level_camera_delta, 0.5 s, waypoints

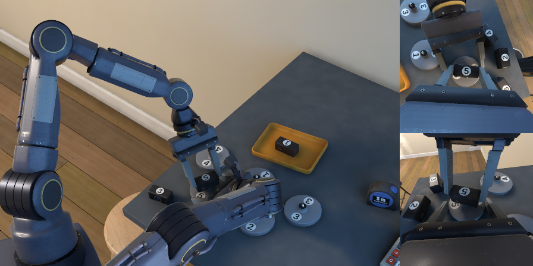R -112 1276 1081, -62 52 59, 69 0 72, 89. L -120 1238 1090, 21 87 -45, -90 0 -43, 59. Camera 2162, -8 70 71, 99 11 0

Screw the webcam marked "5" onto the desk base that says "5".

R501500500501500500484 L501502499500584500488
